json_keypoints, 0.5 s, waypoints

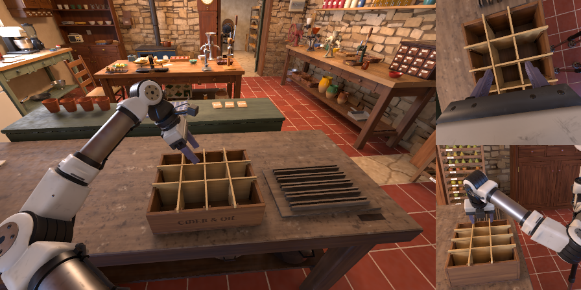R 723 1 1048, -2 -48 -87, -100 4 0, 69. Base. Camera 257 -12 1409, 80 -11 -59, -13 -99 0
{"arm": {"points": [724.9, 58.7, 1152.6, 767.2, -1.2, 1047.7, 677.9, 2.3, 1047.7]}, "base": [0.0, 0.0, 0.000]}

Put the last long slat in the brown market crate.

{"done": true}
